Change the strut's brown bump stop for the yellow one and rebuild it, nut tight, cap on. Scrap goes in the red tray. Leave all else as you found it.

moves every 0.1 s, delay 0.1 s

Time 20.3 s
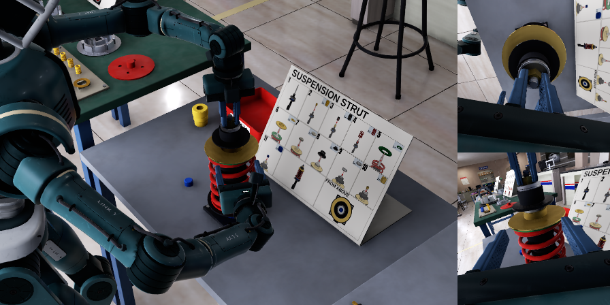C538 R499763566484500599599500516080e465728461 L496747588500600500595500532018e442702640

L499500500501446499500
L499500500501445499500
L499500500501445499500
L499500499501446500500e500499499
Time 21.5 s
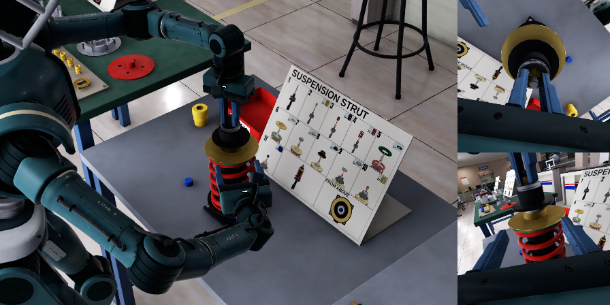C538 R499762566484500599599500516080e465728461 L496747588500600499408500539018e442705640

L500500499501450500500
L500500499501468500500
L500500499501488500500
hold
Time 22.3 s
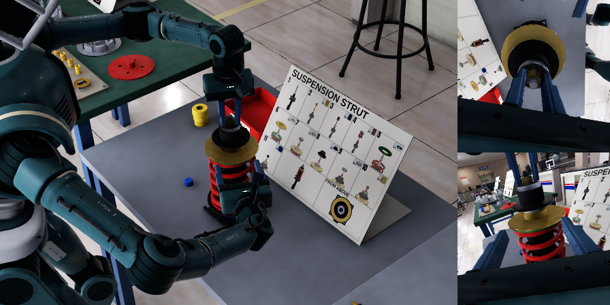C538 R499762566484500599599500516080e465728461 L496747588500600500402500482028e442706640

hold
L500500501500504500500
L500500500500522500500
L500500500500542500500
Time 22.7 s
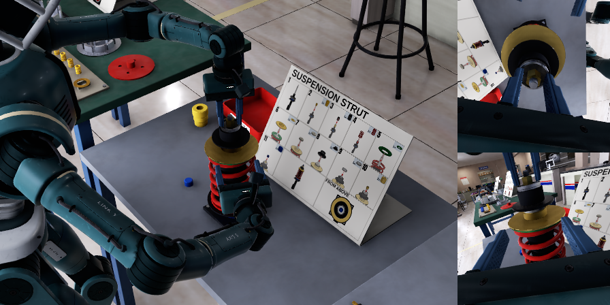C538 R499762566484500599599500516080e465728461 L496747588500600500401500488031e442706640

L500499500500552500500
L500499500500554501500e500493501
L500500500499555501500
L500500500499555501500
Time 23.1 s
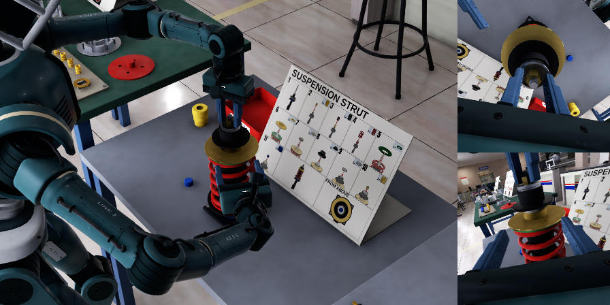C538 R499763566484500599599500516080e465728461 L496747588500600500420500560031e443704640

L500500500500554501500
L500500500500554500500
L500500500499554500500e499497502
L500500500499554501500
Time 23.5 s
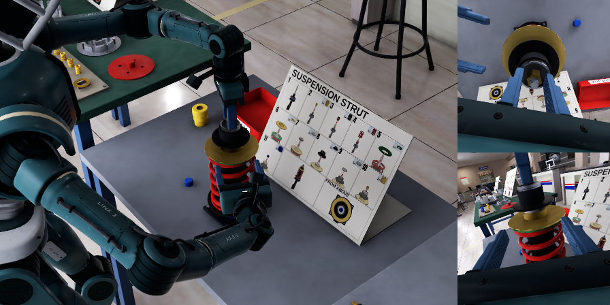C538 R499762566484500599599500516080e465728461 L496747588500600500487500599031e442704640

L500500500500554501500
L500501500500554500500
L500500500500554500500e500495501
L500500500500554501500
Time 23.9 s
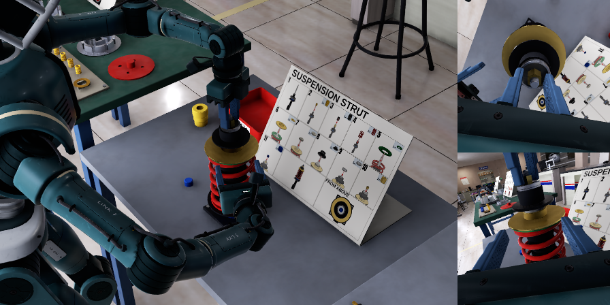C538 R499763566484500599599500516080e465728461 L496747588500600500563500578031e442703640

L500500500499555501500
L500500500499554501500
L500500500500554500500
L500500500500555500500
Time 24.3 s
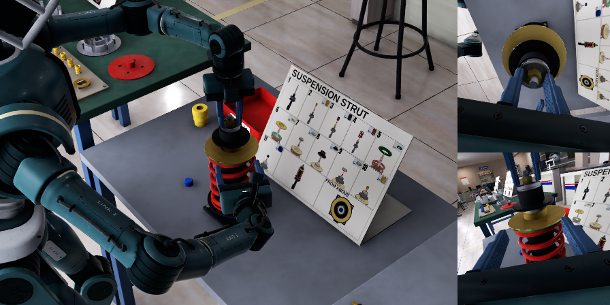C538 R499762566484500599599500516080e465728461 L496747588500600500600500509031e442702640

L500500500500555501500e500497500
L500500500499554501500
L500500500499554501500
L500500500499554500500e500496501
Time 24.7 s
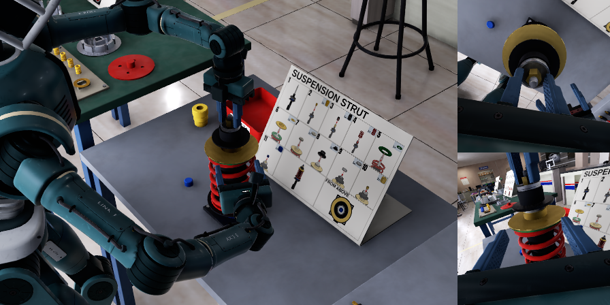C538 R499762566484500599599500516080e465728461 L496747588500600500575500434031e442701640

L500500500500554500500
L500499500500554500500
L500500500499554501500
L500500500499550501500
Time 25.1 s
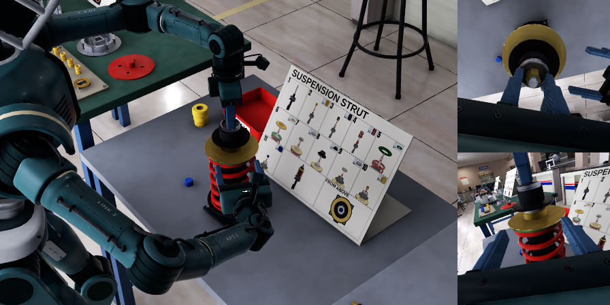C538 R499762566484500599599500516080e465728461 L496747588500600500504500400031e442700640

L500500500500532500500
hold
L500500500500502500500
hold
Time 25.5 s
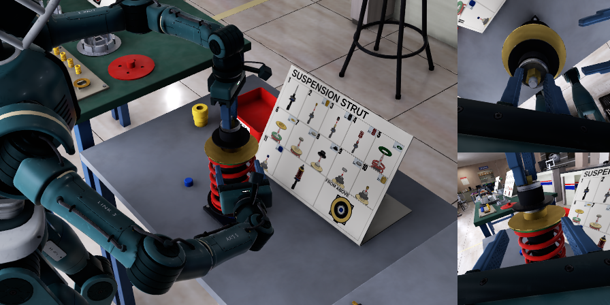C538 R499762566484500599599500516080e465728461 L496747588500600500466500406031e442701640

hold
L500500500500499500478
hold
hold
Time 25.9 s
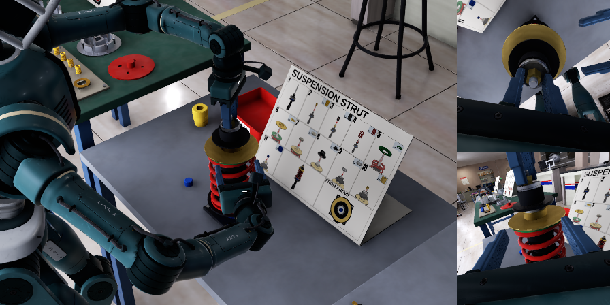C538 R499762566484500599599500516080e465728461 L496747588500600500467500406023e442701640

hold
L500500499500497500500
L500500499500478500500e500498500
L500500499500458499500
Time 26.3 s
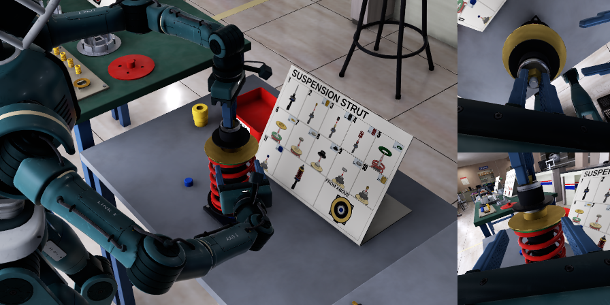C538 R499762566484500599599500516080e465728461 L496747588500600500472500404018e442701640

L500500499500448499500
L500500499501446499500
L500500499501445499500e500498500
L500500499501446499500
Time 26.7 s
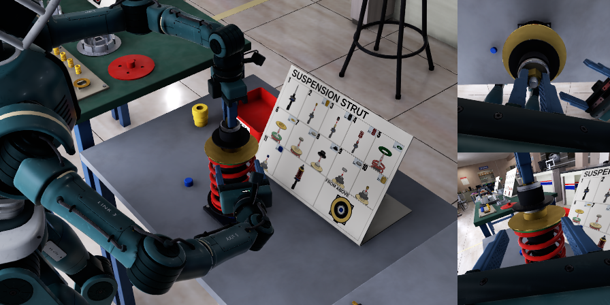C538 R499762566484500599599500516080e465728461 L496747588500600500547500412018e442701640

L500500500501446499500
L500500500501446499500
L500500500501446500500
L500500500501446500500e500498500
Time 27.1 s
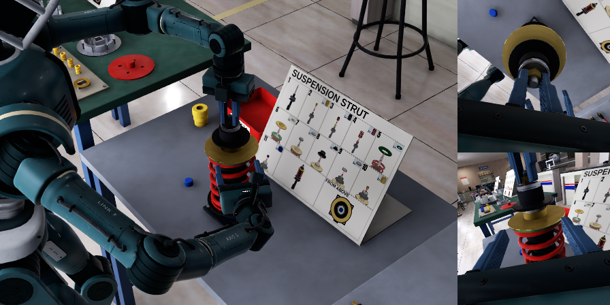C538 R499762566484500599599500516080e465728461 L496746588500600499596500472018e442701641

L500500500501446500500
L500500500501446500500
L500500500501446500500
L500500500502446500500
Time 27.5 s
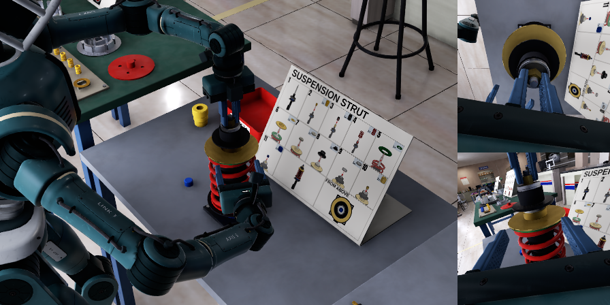C538 R499762566484500599599500516080e465728461 L496746588500600499587501550018e442702641

L500500500502446500500
L499500499501445500500e500501499
L499500499501446499500
L499500499501446499500
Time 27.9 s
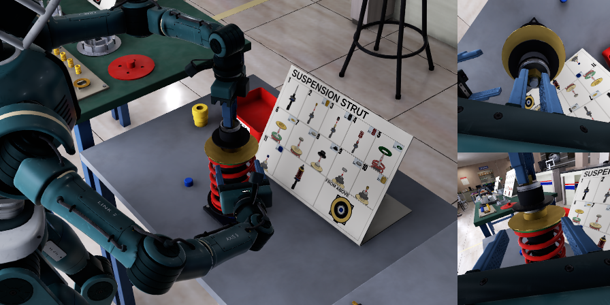C538 R499762566484500599599500516080e465728461 L496746588500600499524501597018e442703640

L500500499501446500500e500502499
L500500499501446500500
L500500499501446499500
L499500499501445500500e500500500
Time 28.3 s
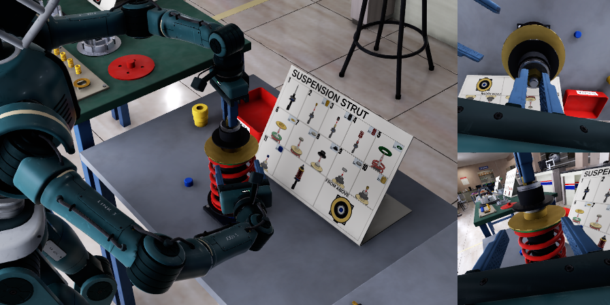C538 R499762566484500599599500516080e465728461 L496746588500600499447501585018e442704640

L499500499501445500500
L500500499501446500500
L500500499501446500500
L500500499501450500500
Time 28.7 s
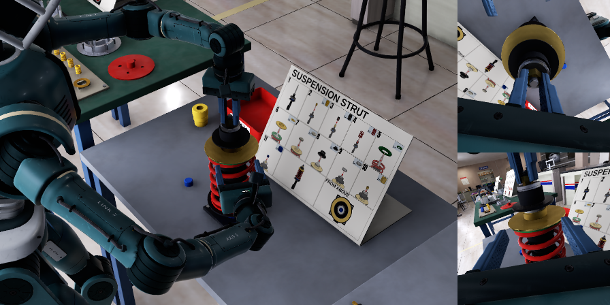C538 R499762566484500599599500516080e465728461 L496746588500600499402500520018e442705640

L500500499501469500500e500500499
L500500499501488500500
hold
hold
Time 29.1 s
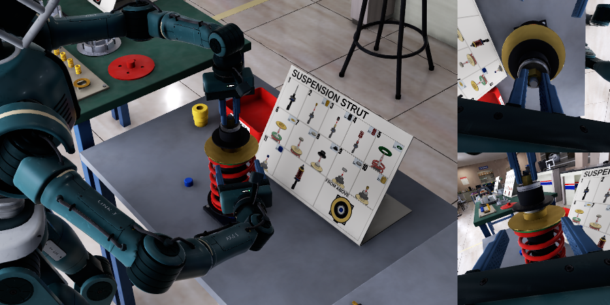C538 R499762566484500599599500516080e465728461 L496746588500600499402500481018e442706640

L500500499501501500513
hold
hold
L500500501
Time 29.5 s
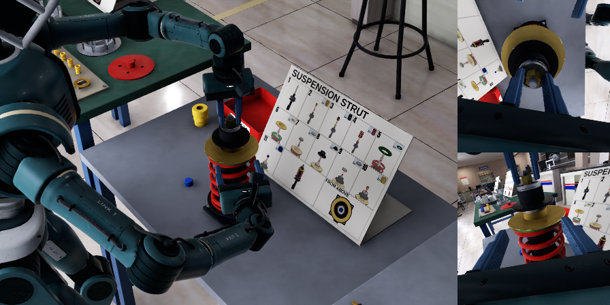C538 R499762566484500599599500516080e465728461 L496746588500600500402500482031e442706639

L500500501500504500500
L500500501500522500500
L500500500500542500500
L500500500500552501500
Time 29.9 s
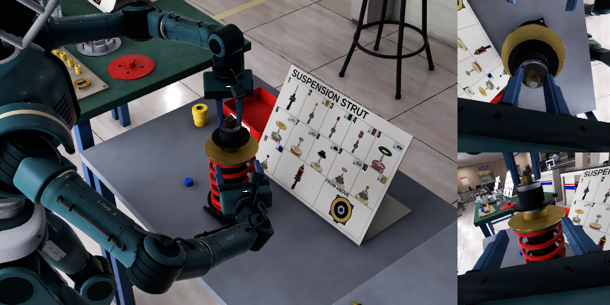C538 R499762566484500599599500516080e465728461 L496746588500600500400500504031e442705640

L500500500499554501500e501495500
L500500500499554501500
L500500500499554500500
L500501500500554500500
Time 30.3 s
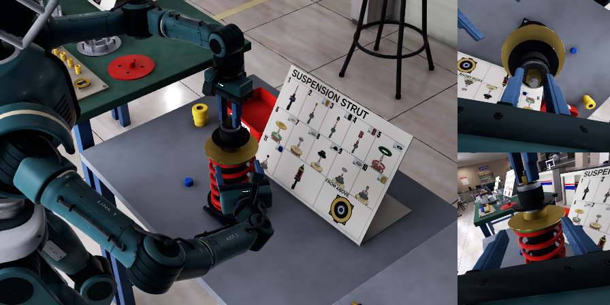C538 R499762566484500599599500516080e465728461 L496746588500600500433500575031e442704640

L500500500500554501500
L500500500500554501500e500496500
L500500500499554501500
L500500500499554501500
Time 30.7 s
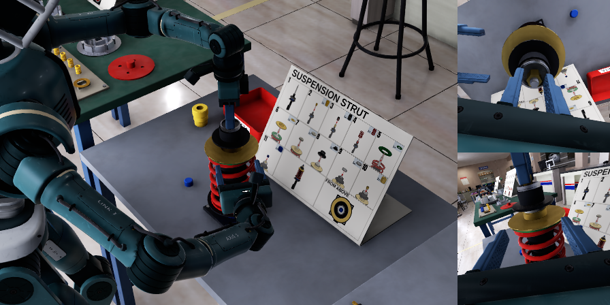C538 R499762566484500599599500516080e465728461 L496746588500600500507500600031e442703640

L500500500500554500500
L500500500500554500500e501495500
L500500500500554501500
L500500500499554501500
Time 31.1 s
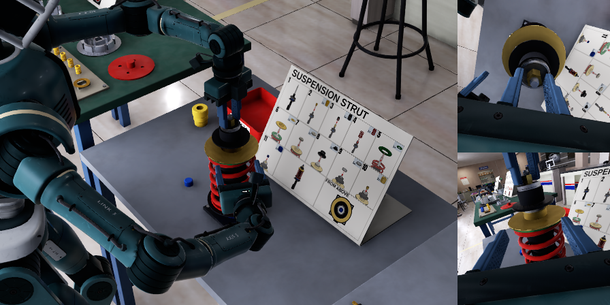C538 R499763566484500599599500516080e465728462 L496746588500600500577500564031e442702640

L500500499499555501500
L500500500499554500500
L500500500500554500500e500495501
L500500500500554500500
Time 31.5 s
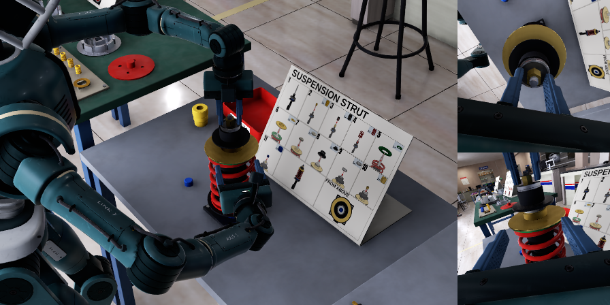C538 R499762566484500599599500516080e465728461 L496746588500600500599500488031e442702640

L500499500500554501500
L500500500499555501500
L500501500499554501500
L500500500499554500500e499497502
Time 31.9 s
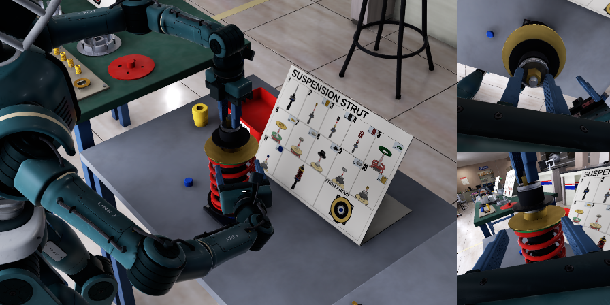C538 R499762566484500599599500516080e465728461 L496746588500600500560500420031e442701640

L500500500499554500500
L500500500500555500500
L500501500500550501500
L500500500500532500500
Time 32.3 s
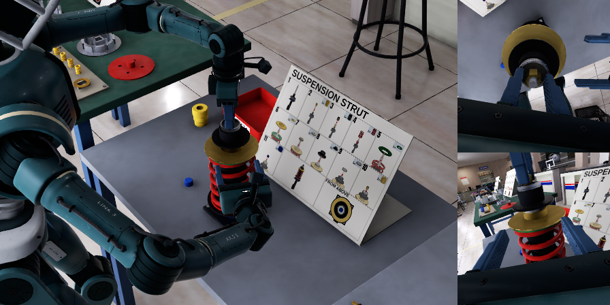C538 R499762566484500599599500516080e465728461 L496746588500600500485500401031e442700641

L500500500500512500500
hold
hold
L500500500500500500478
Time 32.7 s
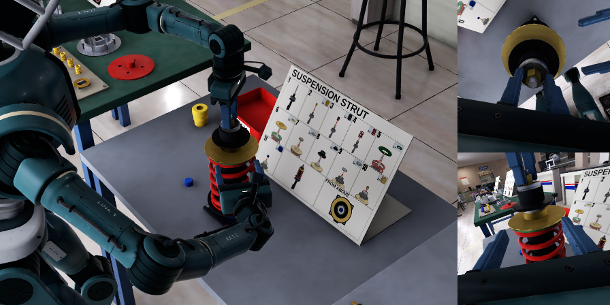C538 R499762566484500599599500516080e465728461 L496746588500600500466500406031e442700640

hold
hold
hold
L500500499500496500500
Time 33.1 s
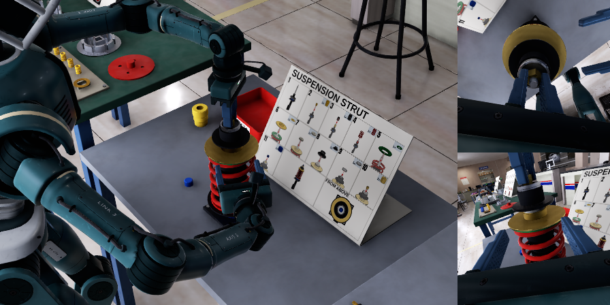C538 R499762566484500599599500516080e465728461 L496746588500600500466500406018e442700640

L500500499500477500500
L500500499500457499500e500497501
L500499499500448499500
L500499499500446499500
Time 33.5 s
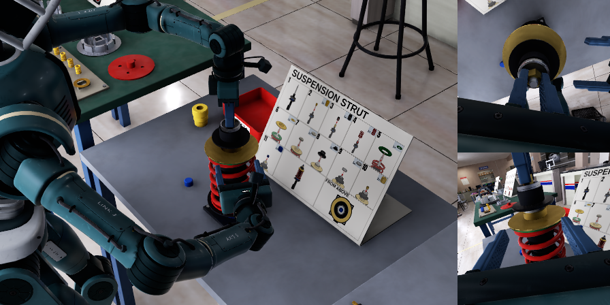C538 R499763566484500599599500516080e465728461 L496746588500600500509500400018e442700640

L500499499501446499500
L500499499501446499500
L500499499501446499500
L500500499501446499500e500499500
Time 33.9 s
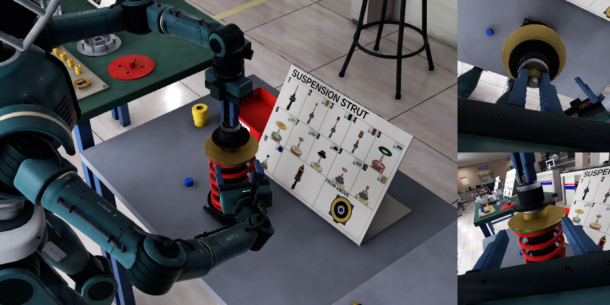C538 R499762566484500599599500516080e465728461 L496746588500600499577500437018e442701641

L500500499501446500500
L500500499501446500500
L500500499501445500500
L500500499501445500500e501500498
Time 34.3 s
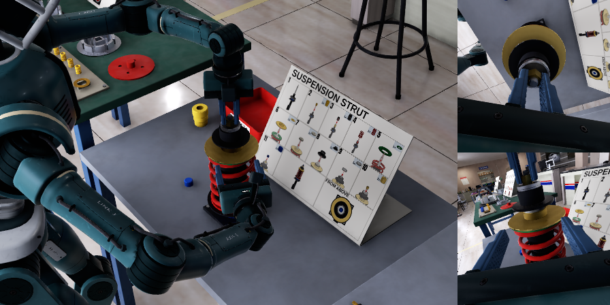C538 R499762566484500599599500516080e465728461 L496746588500600499599500512018e442702641

L500500499501446500500
L500500499501447500500
L500500499501446500500e501501498
L500500499501445500500
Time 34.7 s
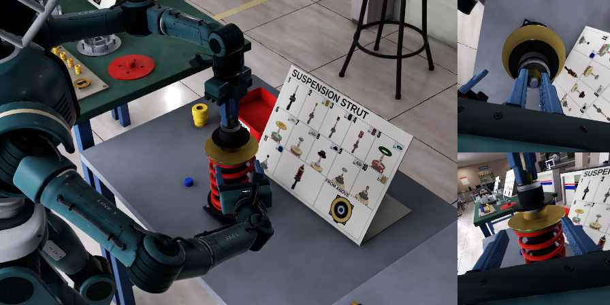C538 R499763566484500599599500516080e465728462 L496746588500600499560500580018e442702640

L500500499501446500500
L500500499501446500500e501501498
L500500499501446500500
L500500499501445500500
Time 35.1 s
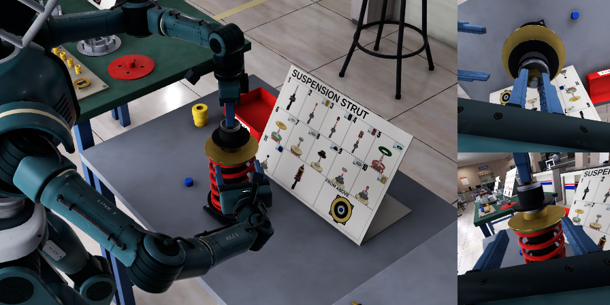C538 R499762566484500599599500516080e465727462 L496746588500600499484501599018e442703640

L500500499502446500500e500500499
L500500499502446500500
L500499500502445500500
L500499500501446500500
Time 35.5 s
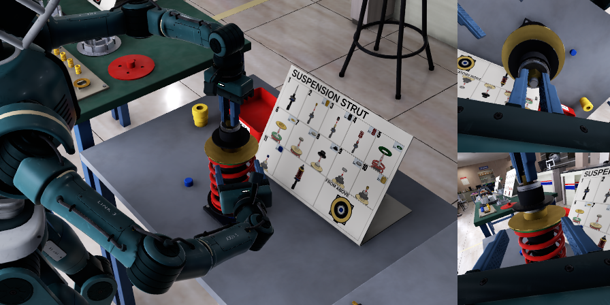C538 R499762566484500599599500516080e465728461 L496746588500600499417500556018e442704640

L500499499501447500500e500501499
L500500499502450500500
L500500499502468500500
L500500499501488500500
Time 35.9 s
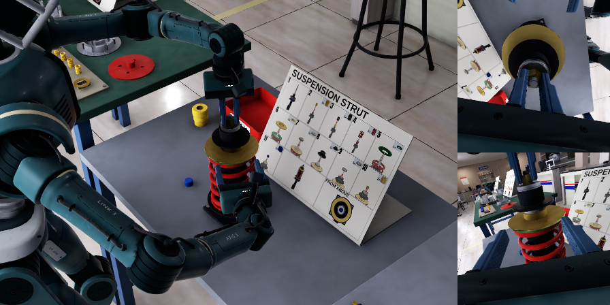C538 R499762566484500599599500516080e465728461 L496746588500600500401500486018e442705640

L500500499500498500500
hold
L500500499500500500513
hold
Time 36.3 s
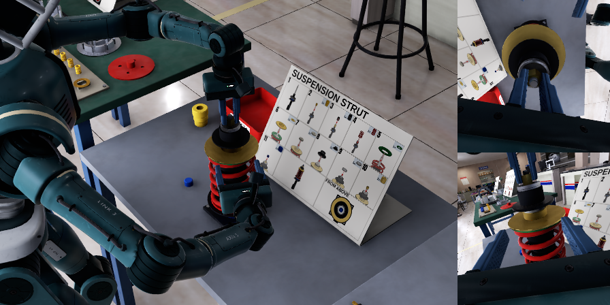C538 R499762566484500599599500516080e465728461 L496746588500600500402500481018e442705640

hold
L500500501
L500500501500504500500
R502498497 L500500501500523500500
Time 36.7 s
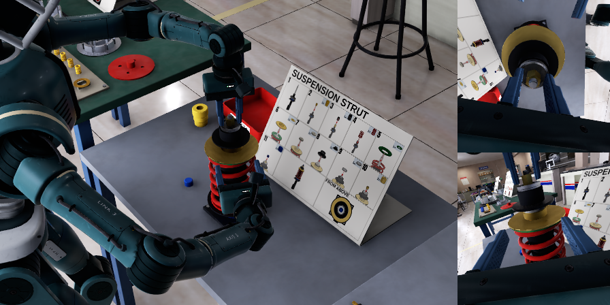C538 R499762566484500599599500516080e465728461 L496746588500600500402500482031e443705639

R503496494 L500500500500543501500
R502497495 L500499500500552501500e500493501
R500499498 L500499500499554500500
L500500501499554500500
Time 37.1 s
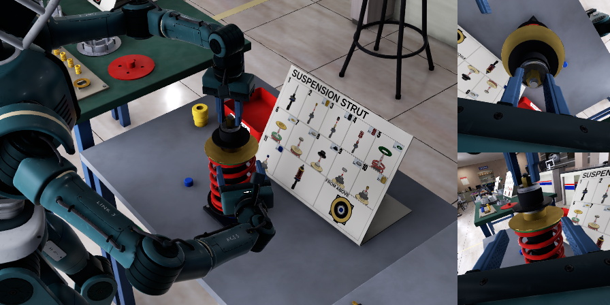C538 R500761565484500599599500516080e465727460 L496746588500600500409500542031e443704640

L500500500500554501500
L500500500500554501500
L500500499500555501500
R500500500 L500500500499554501500e500497500
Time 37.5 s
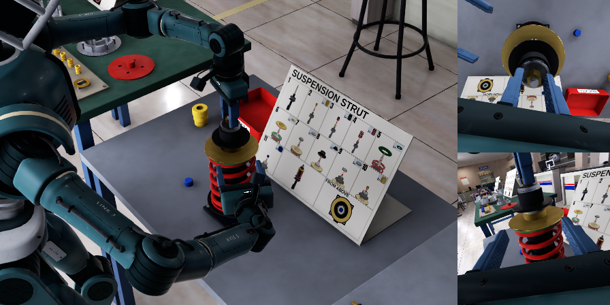C538 R500761565484500599599500516080e465727460 L496746588500600500468500595031e443703640

L500500500499554500500
L500500500499554500500
L500501500500555501500
L500500500500554501500e500496500
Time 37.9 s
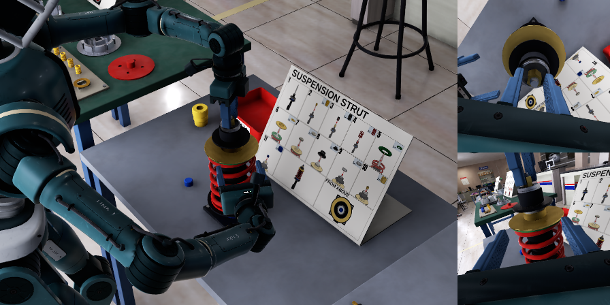C538 R500761565484500599599500516080e465727461 L496746588500600500546500589031e442703640

L500500500500554500500
L500500500499554500500
L500500500499555501500
L500500500500555501500e500497500
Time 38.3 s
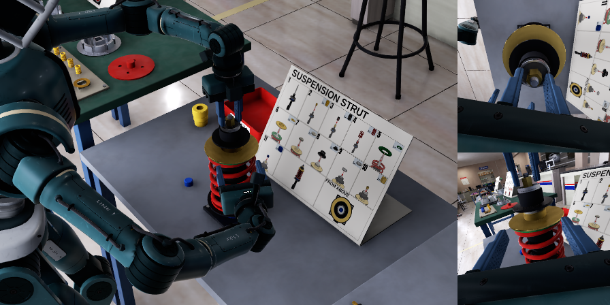C538 R500761565484500599599500516080e465727461 L496746588500600500596500529031e442702640

L500500500500554500500
L500500500499554500500
L500500500499554500500
L500500500500554501500e500495500
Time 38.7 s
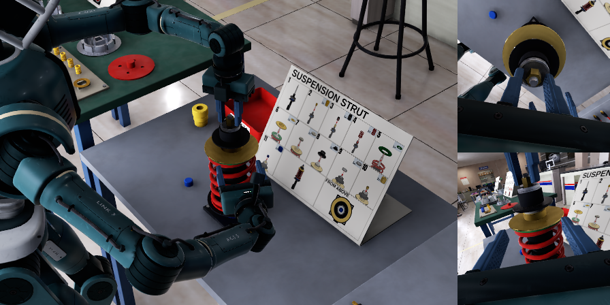C538 R500761565484500599599500516080e465727460 L496746588500600500587500450031e442701640

L500500500500554501500
L500499500499554500500
L500500500499554500500
L500500500500554500500
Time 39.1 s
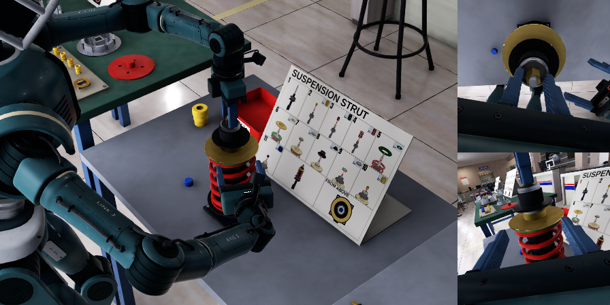C538 R500761565484500599599500516080e465727460 L496746588500600500525500403031e442700641

L500500500500551501500
L500500500500533501500
hold
hold
